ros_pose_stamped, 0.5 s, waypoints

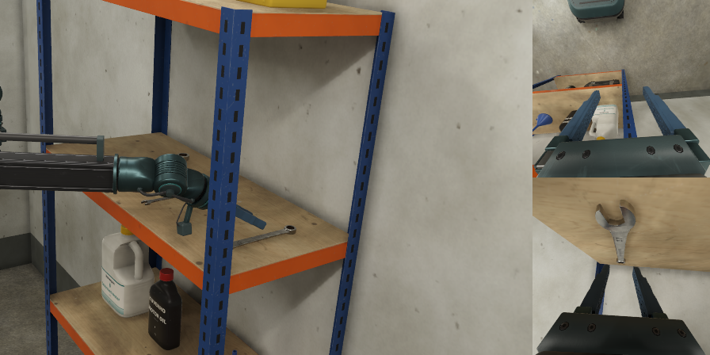R 970 -592 1148, 85 -6 -53, 7 100 0, 42. L 651 169 1036, 0 0 -100, 0 100 0, 80. Camera 169 -1562 1702, 61 72 -34, 78 -62 9
right_pose: {position: {x: 0.9703, y: -0.5921, z: 1.1479}, orientation: {x: 0.032, y: 0.873, z: -0.019, w: 0.486}}
right_gripper: {position: 0.0425}
left_pose: {position: {x: 0.6515, y: 0.1692, z: 1.0360}, orientation: {x: 0.001, y: -1.000, z: -0.001, w: 0.000}}
left_gripper: {position: 0.0800}

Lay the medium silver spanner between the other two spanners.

right_pose: {position: {x: 0.9709, y: -0.5980, z: 1.1452}, orientation: {x: 0.032, y: 0.876, z: -0.019, w: 0.481}}
left_pose: {position: {x: 0.6515, y: 0.1694, z: 1.0357}, orientation: {x: 0.001, y: -1.000, z: -0.001, w: 0.000}}
